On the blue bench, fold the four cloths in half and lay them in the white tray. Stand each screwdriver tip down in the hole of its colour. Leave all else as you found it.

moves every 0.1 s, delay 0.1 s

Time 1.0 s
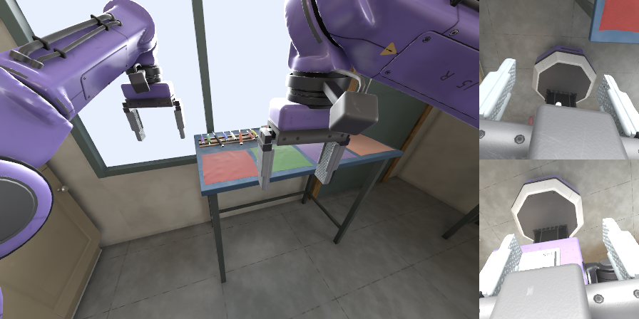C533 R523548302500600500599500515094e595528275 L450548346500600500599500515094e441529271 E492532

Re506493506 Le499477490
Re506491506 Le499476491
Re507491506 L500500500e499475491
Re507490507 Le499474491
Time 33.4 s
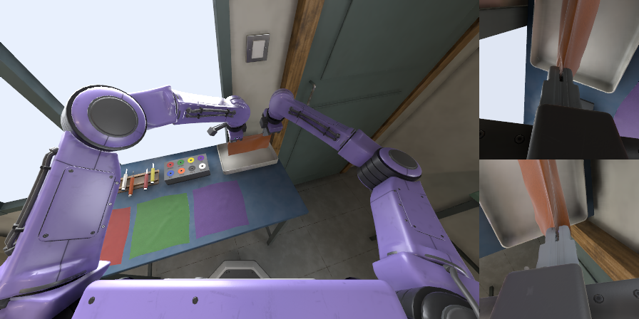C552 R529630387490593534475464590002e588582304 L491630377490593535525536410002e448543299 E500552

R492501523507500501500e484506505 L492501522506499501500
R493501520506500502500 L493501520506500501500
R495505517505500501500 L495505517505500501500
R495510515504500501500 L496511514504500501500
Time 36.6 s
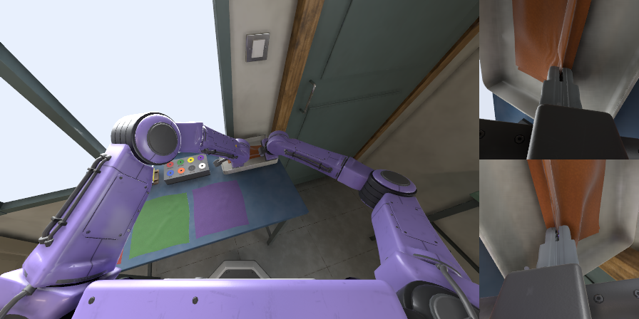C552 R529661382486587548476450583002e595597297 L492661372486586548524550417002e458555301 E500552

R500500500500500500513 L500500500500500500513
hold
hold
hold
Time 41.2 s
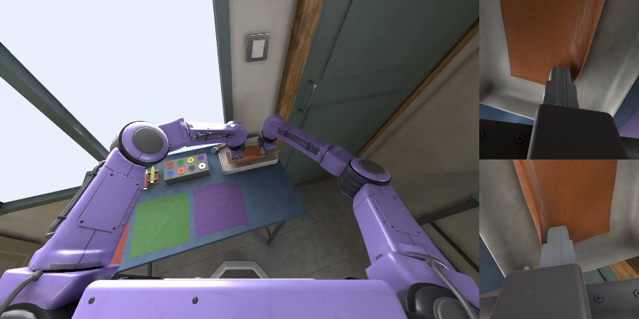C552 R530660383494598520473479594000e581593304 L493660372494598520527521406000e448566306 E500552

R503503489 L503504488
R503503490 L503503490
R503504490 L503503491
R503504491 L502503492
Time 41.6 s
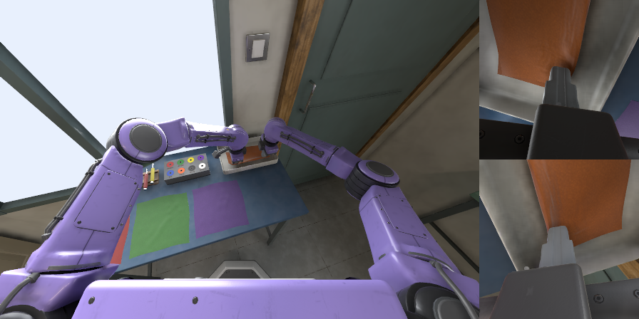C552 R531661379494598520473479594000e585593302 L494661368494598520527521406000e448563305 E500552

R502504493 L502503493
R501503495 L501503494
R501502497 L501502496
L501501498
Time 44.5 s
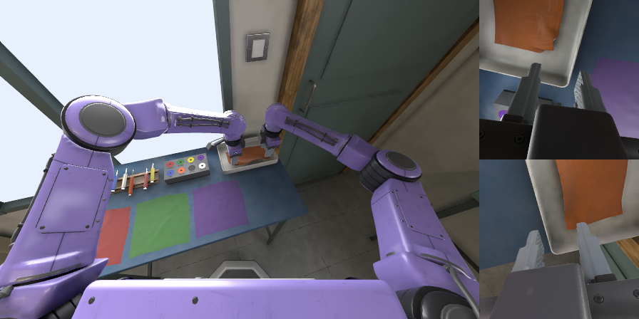C552 R530642369497599511473488596040e590584303 L493642359497599511527512404040e439550302 E500552

hold
hold
hold
R494499490499500500500e501504499 L492500490
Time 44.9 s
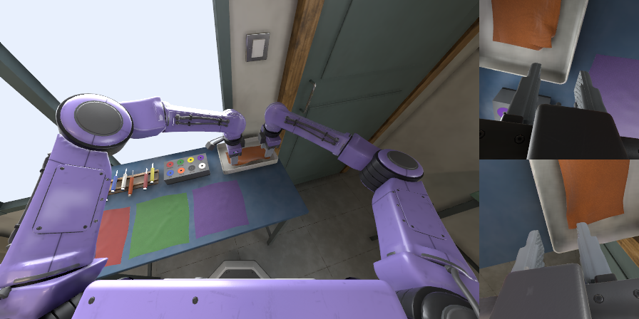C552 R530641369497599511473489596040e590583302 L492641358497599510527510404040e439549301 E500552

R487500480498500500503 L484500480499500500503
R479501467497500499500 L474500467498500499500e471483491
R473501459497500499500 L469501458497500499500e464481487
R470502454497500499500 L465502453497501499500e461481484
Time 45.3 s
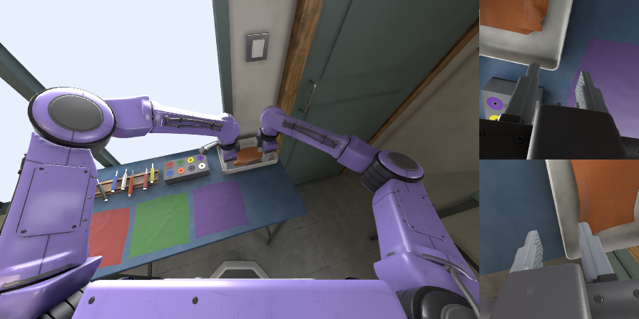C552 R525642361497600508473491596043e590584302 L486642350498600509527509404043e434545300 E500552

R469503453497500499504 L464503451496501499504e463482482
R469505453496500499500 L465504452496500499500e464485481
R470505454496500499503 L466505453495500500500e466488481
R471506455496500499500 L468506455495500500500
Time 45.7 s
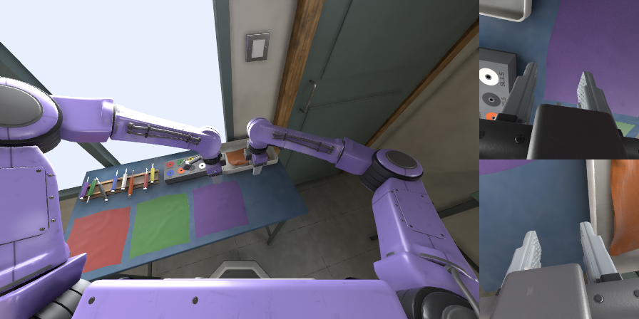C552 R514643345499600505473495596050e589583303 L474643334500600505527505404047e420538294 E500552

R472508456496500499500 L469508456496500500500
R472516456e484505505 L470516456497500500500
R473524458497500500500e483513504 L471524457498500500503
R477533464e485519502 L476533464
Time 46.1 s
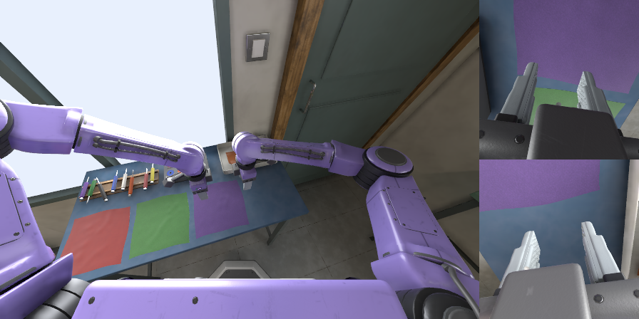C552 R504646329500600501473499596050e585582305 L464647318500600501527501404047e410535287 E500552

R483537475e488522500 L483537474
R491536486 L491536485
R497531494 L497531493
R500522499 L500522498e505514512
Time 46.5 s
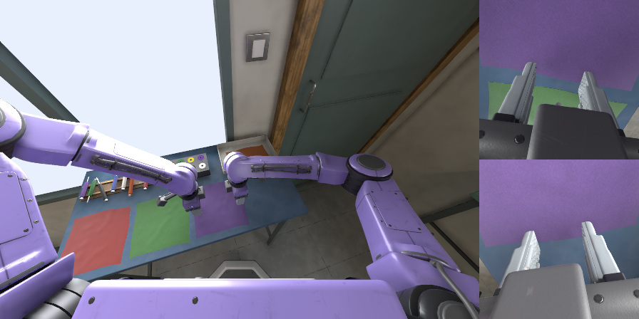C552 R499659320500600500473500596050e580589305 L458659309500600500527500404050e409538288 E500552

R501516500 L500515499e502511508
R500510500 L500510500e501508505
R499507499 L499507500e502504503
Le501502502
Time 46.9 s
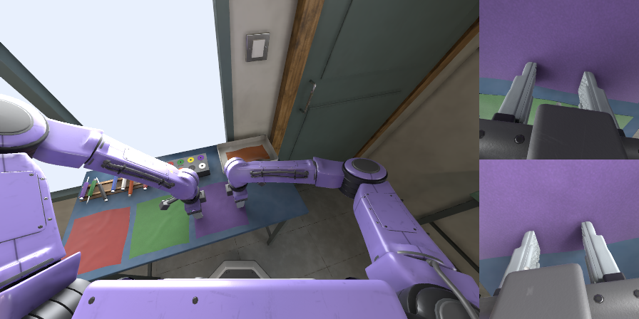C552 R499665320500600500473500596050e580593304 L458665309500600500527500404050e411542292 E500552

R500502500 L500503501500500500497
hold
hold
hold
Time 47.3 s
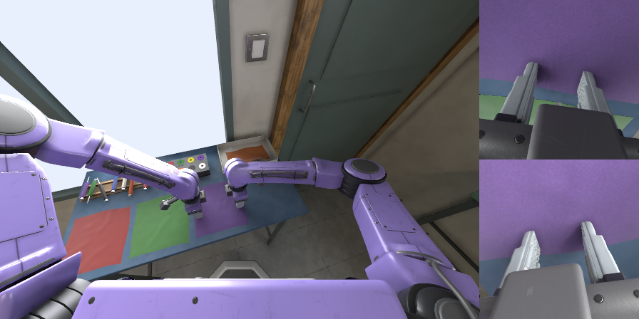C552 R499665320500600500473500596050e579593304 L458665309500600500527500404048e410543293 E500552

hold
R500502500500500500492 L500503501500500500495
hold
hold
hold
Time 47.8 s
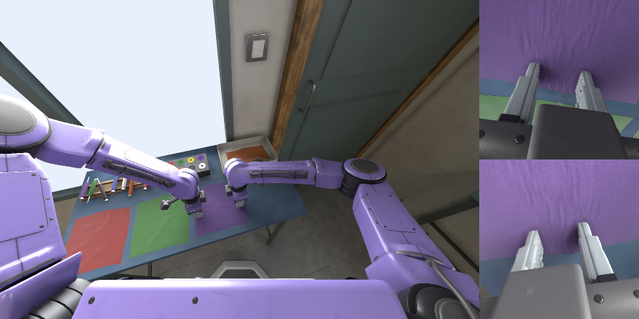C552 R499665320500600500473500596042e579593305 L458665309500600500527500404044e411543293 E500552

hold
R500500501 L500500501
hold
R500501501500500500503
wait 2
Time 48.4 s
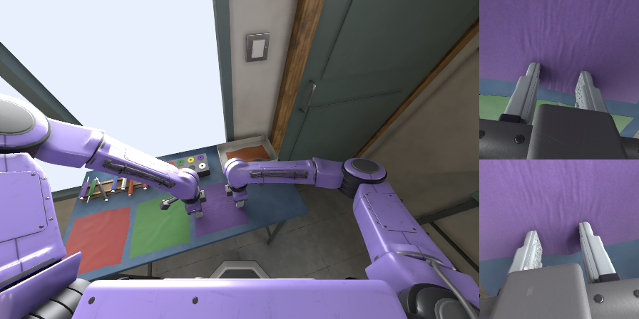C552 R499665320500600500473500596045e579593304 L458665309500600500527500404043e411543292 E500552

R501502500500500500497 L500502500
R501503501500501500490 L500503500500500500494
R501503501500501500495
R501503501500500500503
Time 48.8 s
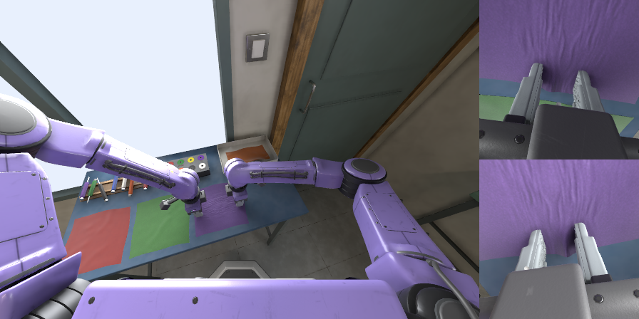C552 R499665320500600500474500596035e579593305 L458665309500600500527500404037e411543293 E500552

hold
hold
hold
R501503500500500500492 L499504500500500500493
hold
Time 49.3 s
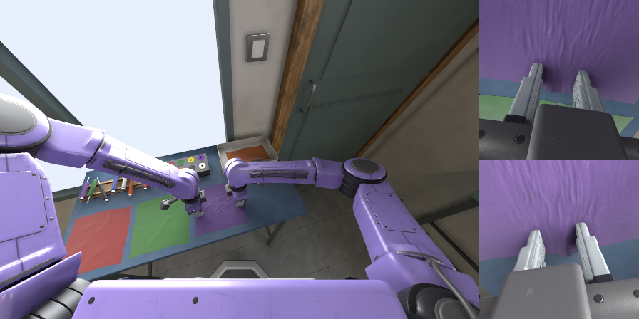C552 R499665320500600500473500596038e580593304 L458665309500600500527500404037e411543293 E500552

hold
hold
R501503501500500500495 L499504501500501500494
hold
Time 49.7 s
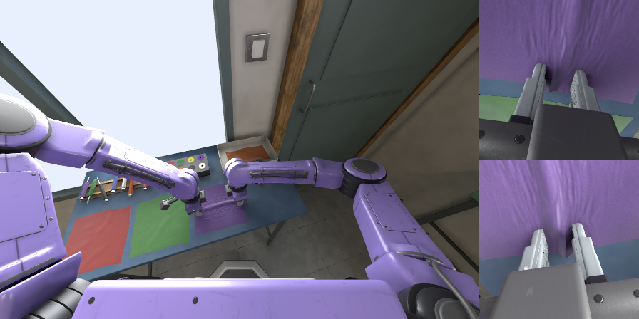C552 R499665320500600500473500596030e579593305 L458665309500600500527500404031e411543293 E500552

hold
hold
R500503502500500500493 L499504500499500500492
hold
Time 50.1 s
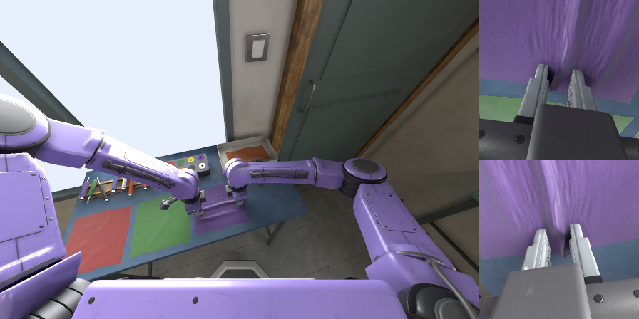C552 R499665320500600500474500596026e580593305 L458665309500600500526500404026e410543293 E500552

hold
hold
R501503502500500500494 L500504500500500500494
hold
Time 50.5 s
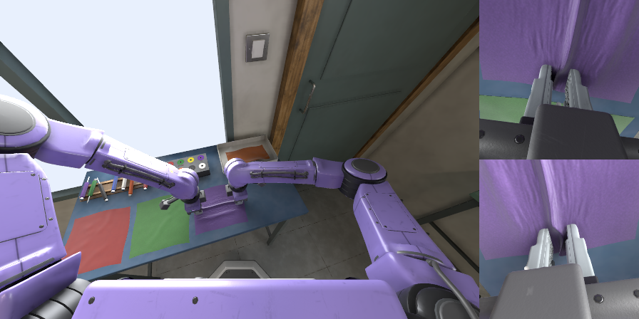C552 R499665320500600500474500596019e579593305 L458665309500600500526500404019e410543293 E500552

hold
hold
R501503501500500499494 L499504500499500500494
hold
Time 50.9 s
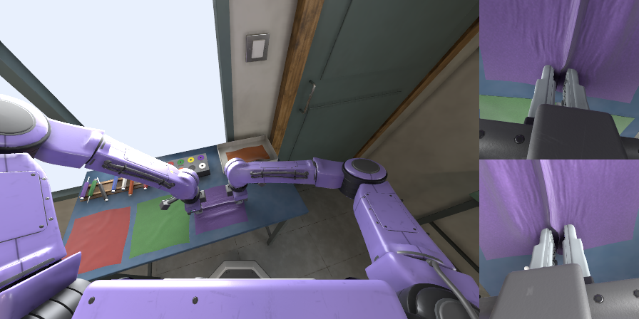C552 R499665320500600500474500596013e580593305 L458665309500600501527501404013e410543293 E500552

R501503501500500500503
R501503501500500500500
R501503501500500500495
hold
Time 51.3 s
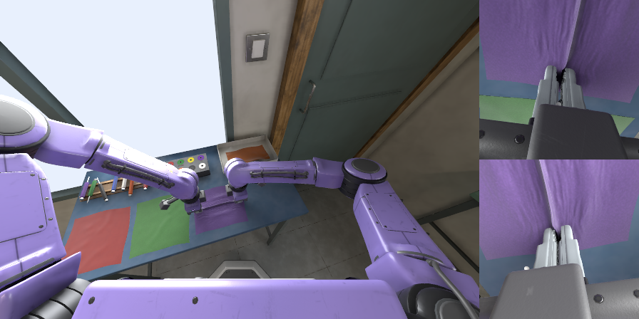C552 R499665320500600500474500596006e580593305 L458665309501600500527500404008e410543292 E500552

hold
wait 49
R501499501 L499500499
R501496501 L499496499
R501489501 L500490499
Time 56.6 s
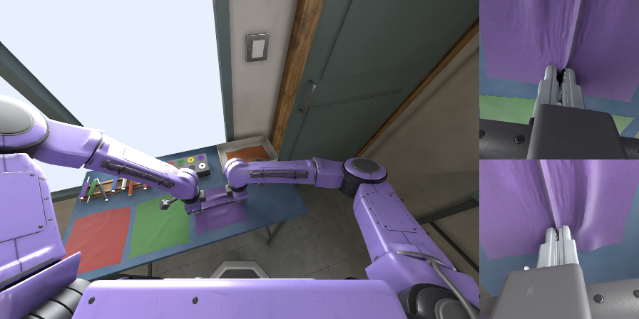C552 R499665320500600500473500596002e580593304 L458665309501600500527500404007e410543292 E500552

R501483500e503492501 L500484500
R500478499e501489502 L500479500500500501495
R500475500e502488502 L500476500
R500473500e503485502 L500473500
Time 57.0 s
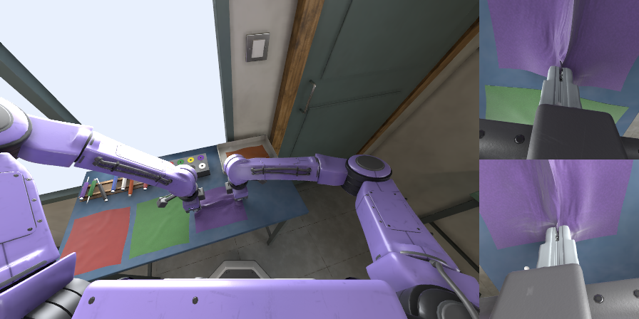C552 R499659320500600500473500596002e580590305 L458659309500600500527500404002e409540289 E500552

R501470501501500500500e503482502 L501470500501500500500
R502465502503500501500e506479501 L502465502503500501500
R504461503504500501500e508478500 L504461503504500501500
R506459504504500501500e509478499 L505459505504500501500
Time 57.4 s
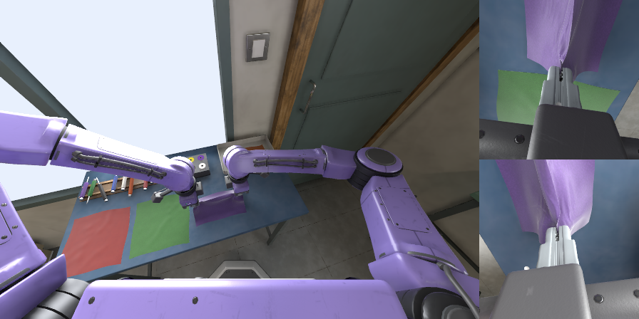C552 R499648320499600502474497596002e582584305 L458648309500600502527503404002e406534283 E500552

R507460506504500501500e509478498 L507461506504500501500e496488485
R508467509505500501500e510481497 L508467508504500502500e501486486
R509474511505500501500e512486496 L510475511505500502500
R514481519505500501500e514493495 L513481519506500502500
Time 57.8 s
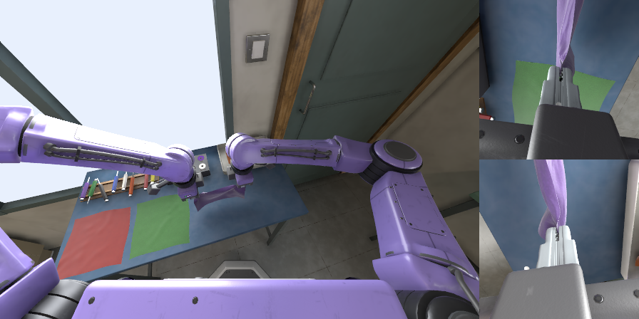C552 R502635323498600508474492596002e586577305 L461635312498600508527508404002e404528276 E500552

R517484527506500501500e516496494 L518484527506500502500
R521487537507500502500e515500494 L521487537507500502500
R523489544507500502500e516501493 L524489543507500501500
R524491549507500502500e515505494 L524491548507500501500
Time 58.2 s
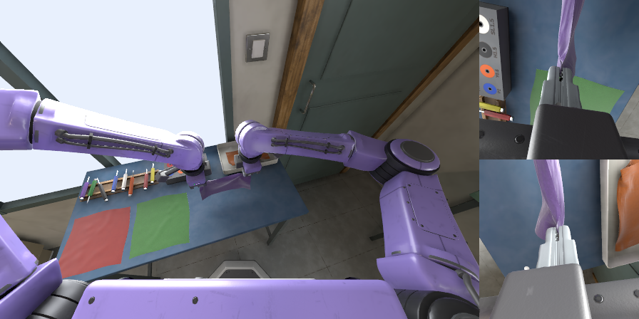C552 R508629333496599515474484595002e590575303 L467629322495599515526516405002e411525277 E500552

R524492550507500502500e511505496 L524492550507500501500
R522494549507500502500e507507496 L522494549507500501500e518505514
R520497547507500501500e504508498 L520497547508500501500e527509518
R517499546507500501500e501509499 L517499547507500502500e527510518
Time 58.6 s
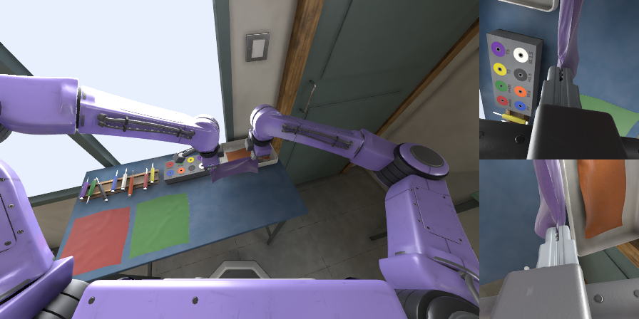C552 R516626350493597522474477594002e594576301 L475626339494597522526523406002e420526284 E500552

R516500547507500501500e498508501 L516500548507500502500e527513519
R515501549507500502500e494507503 L516501549506500501500
R515501550506500502500e491507504 L515502550506500501500
R514502550506500502500e490507504 L514502550506500501500
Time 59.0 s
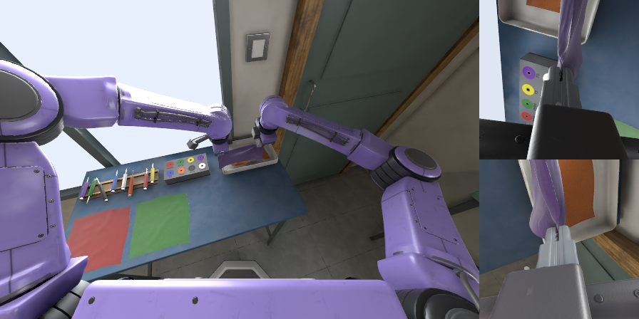C552 R521626367492595530474469592002e594579301 L481626356491595529526530408002e429531291 E500552

R513502549506500502500e487507505 L513502550507500501500
R511503547507500501500e484507506 L512503547507500501500
R509502544507500501500 L510502545507500501500
R507503539507500501500 L507503540506500502500
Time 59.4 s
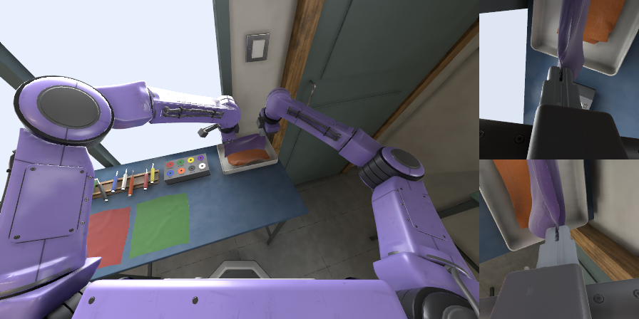C552 R526627385490593535475463590002e589581303 L485627373490593535525537411002e437540297 E500552

R504503534506500502500 L503504535506500502500
R500504528505499502500 L500505528506500501500
R498506523505500501500 L498507523505500501500
R496509519504500501500 L497510519
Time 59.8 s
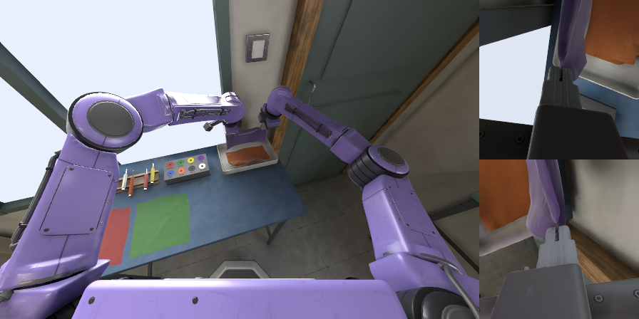C552 R528629396488591541475458587002e583582305 L486629385488590541525543413002e444547301 E500552

R495513516e484508503 L496514517503500501500
R495516513502500501500e485510503 L495517514
R495517510502500500500 L496517511502500501500
R496514507502500500500 L497513507502500500500
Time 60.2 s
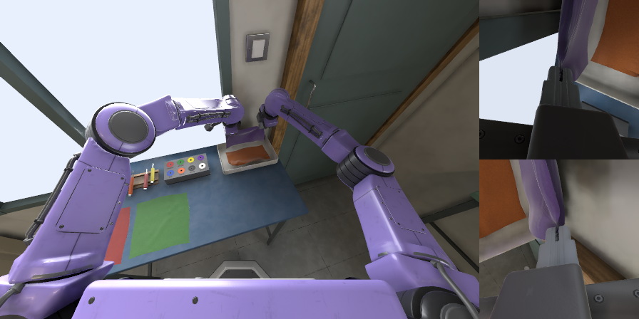C552 R526633402487589543476455586002e577584306 L485633390487589544524545414002e446553303 E500552

R497510504502500500500 L498510503
R498506501 L498505501
hold
hold
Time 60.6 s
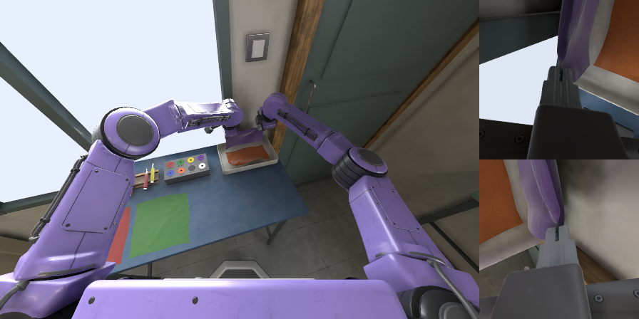C552 R525637404487588545476453585002e575586307 L485636392487588545524547415002e447556304 E500552

hold
hold
L500500500
hold
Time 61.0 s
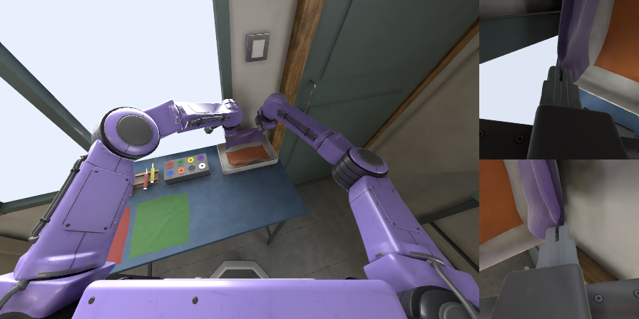C552 R525637404487588545476453585002e575586306 L484637392487589545524547415002e447556304 E500552

R500501500 L500501500
R501503498 L500503498501500501500
R501506496501500500500 L501506496
R502509494 L502509493
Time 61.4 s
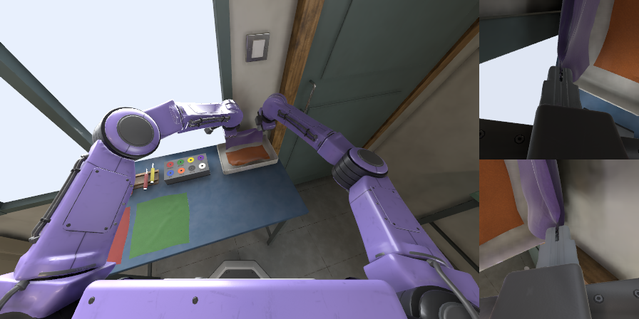C552 R525637403487588545476453585002e575586306 L484637392487588545524547415002e447556304 E500552

R503510492502500501500 L503510491502500500500
R504510489 L503511489
R504510487502500501500 L503510488502500500500e500495499
R504510485e518508493 L504509486e500495498
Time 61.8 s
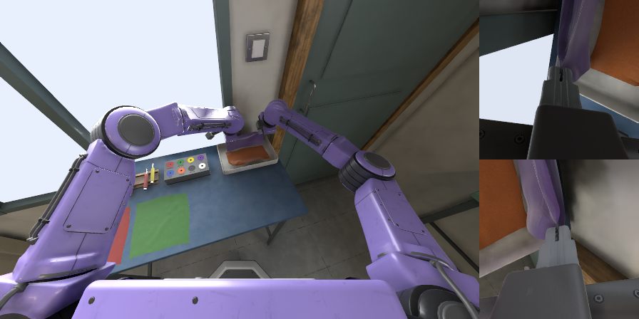C552 R526641400487587547476451584002e580588305 L485641389487587547524549416002e448555303 E500552

R504510485 L504509485501500501500e502495498
R504510486501500500500 L504510485501500501500
R503511486 L504511486501500501500
R504512487501500501500 L504512487
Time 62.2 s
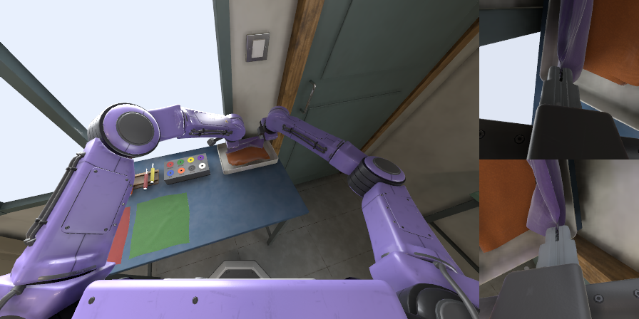C552 R528644395487587548476450583002e586590303 L487644383486587548524550417002e448553303 E500552

R503513487501500501500 L504513487501500500500
R503513488 L503513487
R503513487501500500500 L503513487501500500500
R504513487 L503512488
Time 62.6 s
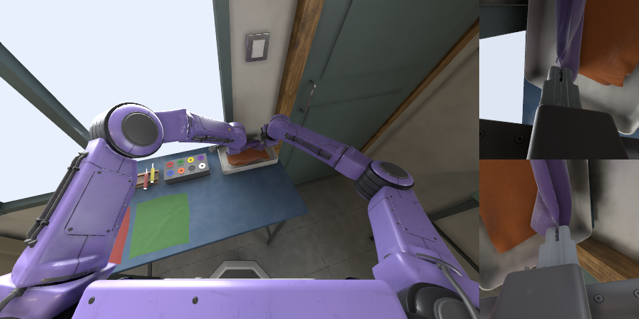C552 R529649391486586549477449583002e591592301 L488649379486586549524551417002e451552302 E500552

R504513487501500500500 L504513488501500501500
R504513488e510508492 L504513487501500501500
R503513488501500501500 L504512487502500500500
R503512488 L503511488
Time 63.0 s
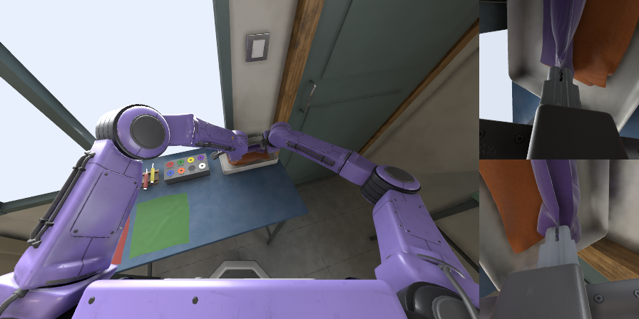C552 R531654386486585550477448582002e595593298 L490654375485585550523552418002e454552301 E500552

R503510488501500500500 L503510488e505501499
R503509488 L503510488
R503508490 L503509489
R503506491 L502506491
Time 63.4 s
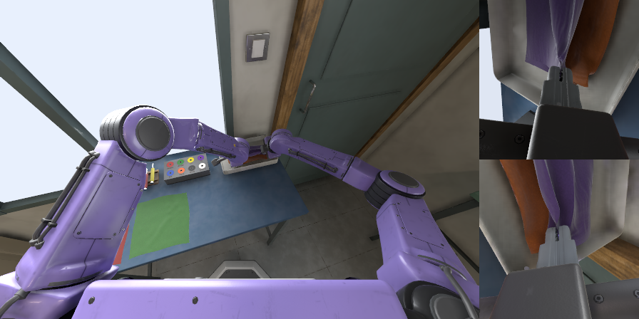C552 R532657382486585551477447582002e598595296 L491657370486585551523553418002e456551301 E500552

R502505492 L502504492
R501503494 L501502494
R501502496 L501502496
hold
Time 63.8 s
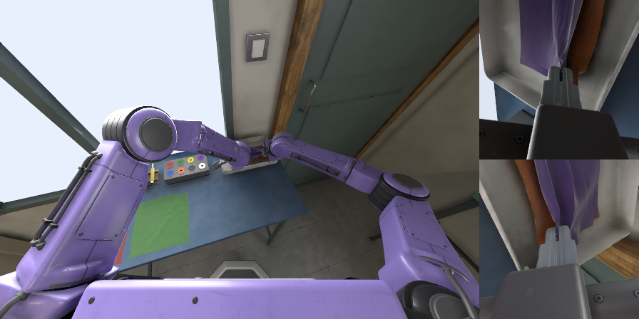C552 R532659380486585551477447582002e600596295 L491659368486585551523553418002e458551300 E500552

hold
hold
R500500500500500500513 L500500499500500500513
hold
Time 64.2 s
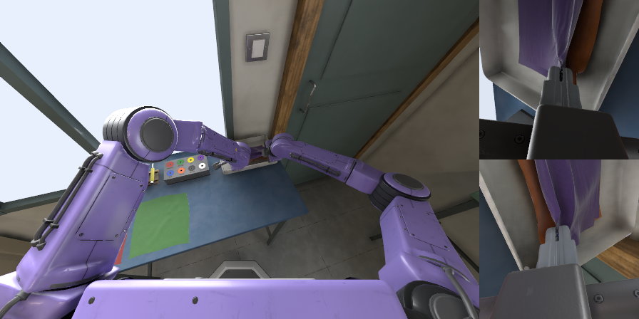C552 R533659379486585551477447582002e600596294 L492659368486585551523553418008e458551300 E500552

hold
hold
hold
hold
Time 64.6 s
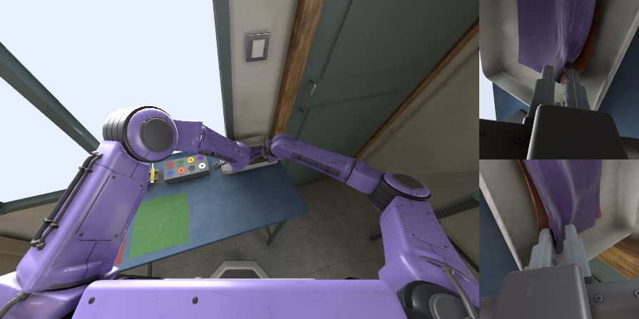C552 R533659379486585551477447582015e600596295 L492659367486585551523553418015e458551300 E500552

hold
R500499499 L500499499
R501498498 L501498498
R501496496 L501496497
R501494495 L502494495
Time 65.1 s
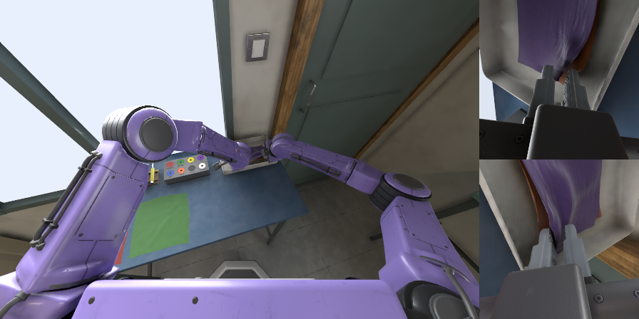C552 R533659379486585551477447582015e600596294 L492659367486585551523553418015e458551300 E500552

R501492494 L502492494
R502490493499500500503 L502491493499500500503
R503489492498500499500 L502490492497500500500
R502489491496500499500 L502488492496500499500
